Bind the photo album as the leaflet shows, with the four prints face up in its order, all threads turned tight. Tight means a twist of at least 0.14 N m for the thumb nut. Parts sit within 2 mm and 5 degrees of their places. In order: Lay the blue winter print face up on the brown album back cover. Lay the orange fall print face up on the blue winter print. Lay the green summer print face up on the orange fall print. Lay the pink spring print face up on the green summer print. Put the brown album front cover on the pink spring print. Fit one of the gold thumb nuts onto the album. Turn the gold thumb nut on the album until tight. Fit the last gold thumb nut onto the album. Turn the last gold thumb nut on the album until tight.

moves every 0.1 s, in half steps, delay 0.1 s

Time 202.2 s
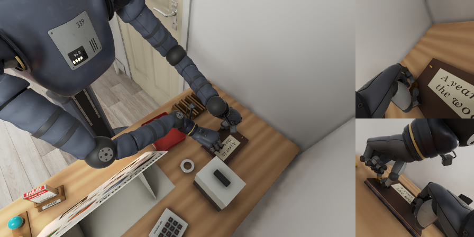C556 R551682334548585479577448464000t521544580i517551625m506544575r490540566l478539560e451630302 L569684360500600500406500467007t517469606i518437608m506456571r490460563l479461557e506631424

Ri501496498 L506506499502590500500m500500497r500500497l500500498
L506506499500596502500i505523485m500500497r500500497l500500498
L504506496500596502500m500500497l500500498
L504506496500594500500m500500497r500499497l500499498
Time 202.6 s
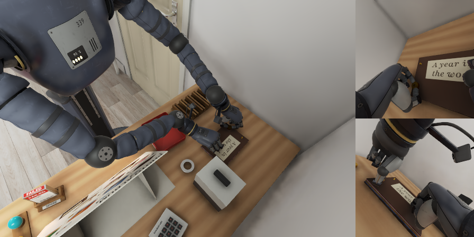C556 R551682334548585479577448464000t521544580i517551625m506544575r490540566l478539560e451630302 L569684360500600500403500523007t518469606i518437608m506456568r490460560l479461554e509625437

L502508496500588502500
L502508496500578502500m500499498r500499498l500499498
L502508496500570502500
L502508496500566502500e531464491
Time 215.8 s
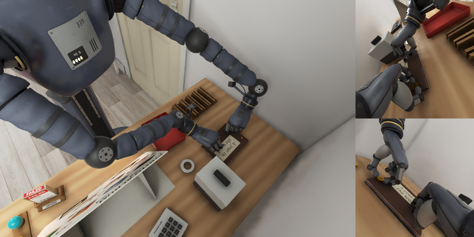C556 R551682334548585479577448464000t521544580i517551625m506544575r490540566l478539560e451630302 L570684359500600499560500580007t525469607i518438608m507455563r490459557l478459551e526608413

Ri501493497 Lt498483492i504518489r500499499
Ri501493497 Lt497494497i501507497r501500500
Ri501493497 L502508500502500500500t500501500i500499500m500500501
Ri501493497 L502508500502498500500t500503500i500498500r500501501
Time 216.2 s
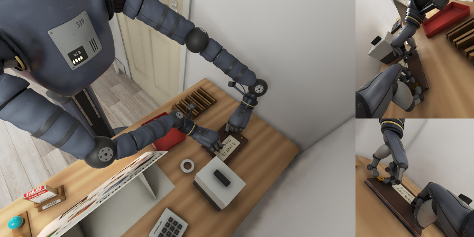C556 R551682334548585479577448464000t521544580i517551625m506544575r490540566l478539560e451630302 L570684359500600500560500580008t525469607i518438608m507455563r491458557l478458551e526608413

L504508500500496500500t500504500i499496500
L504508500500492500500t499505500i499495500
L504506500500482500500t496507501i499491500m500501505r500500503l500500503
L504504500500462502500t494506501i499493500m500502507r500501504l500501503
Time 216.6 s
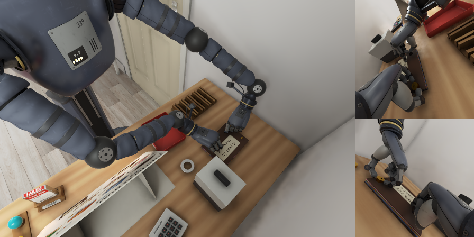C556 R551682334548585479577448464000t521544580i517551625m506544575r490540566l478539560e451630302 L570684359501600500554500584016t524475607i517432608m507455565r490459558l478458552e525609417

L504502500500442502500t494503499i500496499m500502508l501502506e490508579
L506502501500426500500t496501499m500500506r500500505
Ri501493497 L504504500500418500500t497500499r500500504l500500503
L502504500500420500500r500499503l500500502
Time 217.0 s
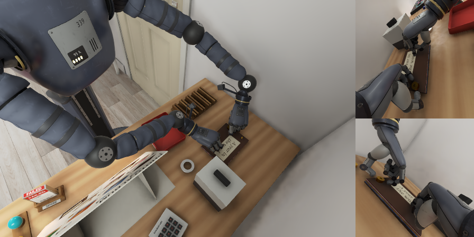C556 R551682334548585479577448464000t521544580i517551625m506544575r490540566l478539560e451630302 L570684359500600501513499599020t518478607i517428607m507457573r490460563l479460557e523610430

L502504498500426500500r500500502l500500502
L502504498500432502500e488502537
L502504498498432502500l500501501e473526525
L502504498500430500500e457552512
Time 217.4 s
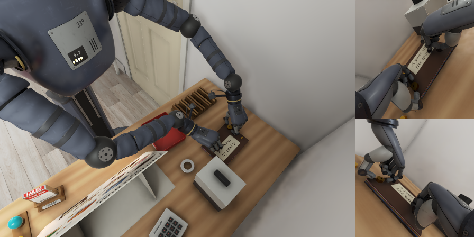C556 R551682334548585479577448464000t521544580i517551625m506544575r490540566l478539560e451630302 L569684359500600500454500589021t517478606i517428607m507456574r490460566l479460559e518612444

L504504498500428500500m499500501e446570495
Ri501493497 L504504500500418500500
L504506502502404500500
L506504501502396500500
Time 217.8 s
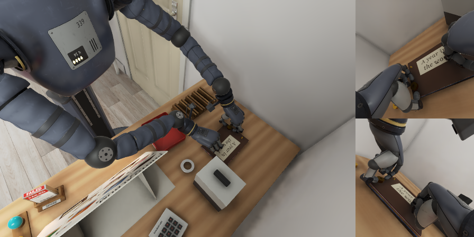C556 R551682334548585479577448464000t521544580i517551625m506544575r490540566l478539560e451630302 L569684360500600499416500555020t517478606i517428607m506456574r490460566l478461559e510622443

L504504498502392500500
L502496498502416500500
L502482498502458500500
Ri501493497 L509478509502482500500
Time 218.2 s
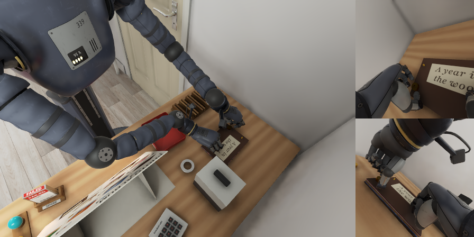C556 R551682334548585479577448464000t521544580i517551625m506544575r490540566l478539560e451630302 L569683360501600499400500492021t517478606i517428607m506456574r490460566l478461559e503633429

Ri501493497 L519484526502482502500
Ri501493497 L528494541502476502500
L532500545502472502500
Ri501493497 L533504548502470502500
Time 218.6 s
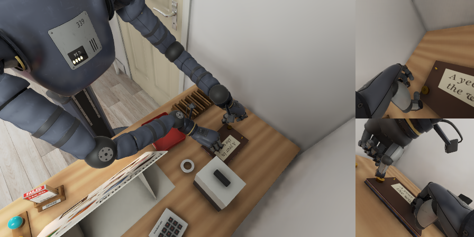C556 R551682334548585479577448464000t521544580i517551625m506544575r490540566l478539560e451630302 L574679368500600500403500474021t517478606i517428607m506456574r490460566l478461559e504632428

Ri501493497 L535506548502470500500
Ri501493497 L532506543502472500500
Ri501493497 L525506533500478500500e508494501
Ri501493497 L518508520500486500500
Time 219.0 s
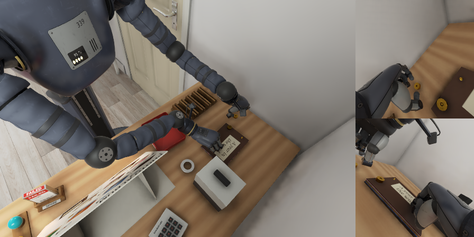C556 R551682334548585479577448464000t521544580i517551625m506544575r490540566l478539560e451630302 L579679376500600500410500457021t517478606i517428607m506456574r490460566l478461559e505632428

Ri501493497 L511514511500492500500
Ri501493497 L506514503
Ri501493497 L504512500
Ri501493497 L504506498
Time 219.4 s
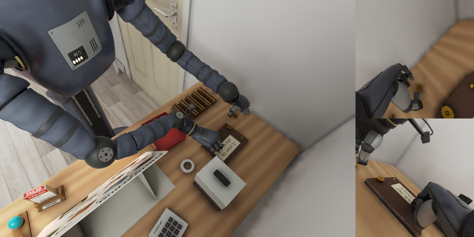C556 R551682334548585479577448464000t521544580i517551625m506544575r490540566l478539560e451630302 L581681379500600500412500452021t517478606i517428607m506456574r490460566l478461559e505631428

Ri501493497
Ri501493497
Ri501493497
Ri501493497
Ri501493497
Ri501493497
Ri501493497 L504504500
Ri501493497
Ri501493497
Ri501493497
Ri501493497
Ri501493497
Ri501493497 L502514498
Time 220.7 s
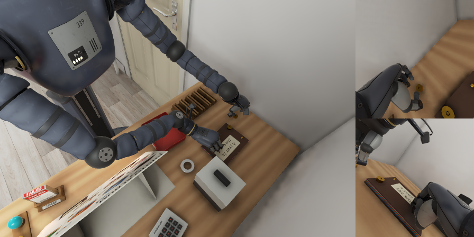C556 R551682334548585479577448464000t521544580i517551625m506544575r490540566l478539560e451630302 L581681379500600500412500452021t517478606i517428607m506456574r490460566l478461559e505631428

Ri501493497 L502524498
Ri501493497 L502528498
Ri501493497 L502526498
Ri501493497 L502524498
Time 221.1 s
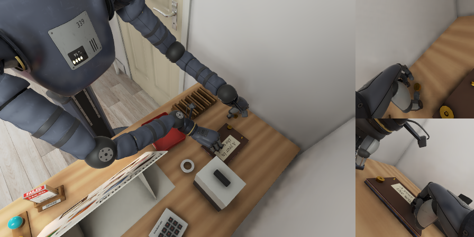C556 R551682334548585479577448464000t521544580i517551625m506544575r490540566l478539560e451630302 L580685379500600500412500452021t517478606i517428607m506456574r490460566l478461559e504632427

L504520498
L504516498
L504512498
Ri501493497
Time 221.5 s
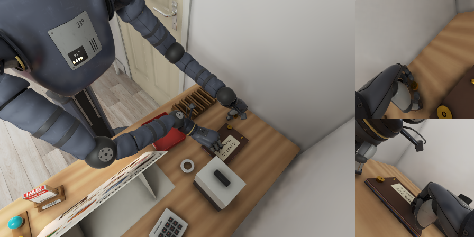C556 R551682334548585479577448464000t521544580i517551625m506544575r490540566l478539560e451630302 L580688379501600500412500452020t517478606i517428607m506456574r490460566l478461559e504633426

Ri501493497
Ri501493497
Li499500501
Lt500496500i500504501
Lt500495500
Li501505500
Ri501493497 L502506498i501505500
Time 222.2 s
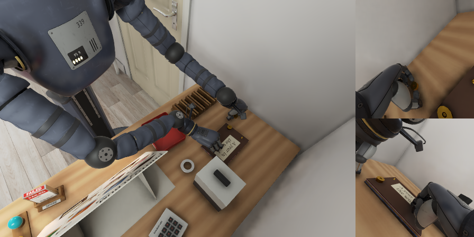C556 R551682334548585479577448464000t521544580i517551625m506544575r490540566l478539560e451630302 L581688379501600500412500452015t517474606i517432607m506456574r490460566l478461559e504633426

Ri501493497 Li500505500
Lt500499500i500504500
Lt500498500i500504500
Lt501497500i501504500
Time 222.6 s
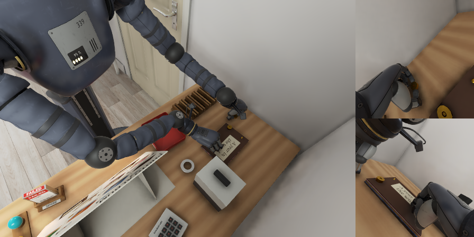C556 R551682334548585479577448464000t521544580i517551625m506544575r490540566l478539560e451630302 L580688379501600500412500452010t517472606i518436607m506456574r490460566l478461559e504633426

Ri501493497 Lt501496500i501504500
Ri501493497 Lt500499500i500501500
Ri501493497 Lt500497498i500503498m501500497r500500498l501499498
Ri501493497 Lr500500497
Lt501496499i501504499m500500497l501500497
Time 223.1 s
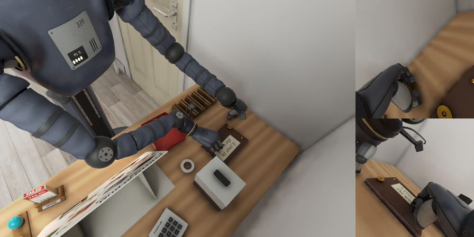C556 R551682334548585479577448464000t521544580i517551625m506544575r490540566l478539560e451630302 L580688379500600500412500452009t517471606i518438607m506456574r490460565l479461559e504633426

Lm500500497r500500497l500500498
hold
Ri501493497 Li500504499m500500497r500500497l500500498
Ri501493497
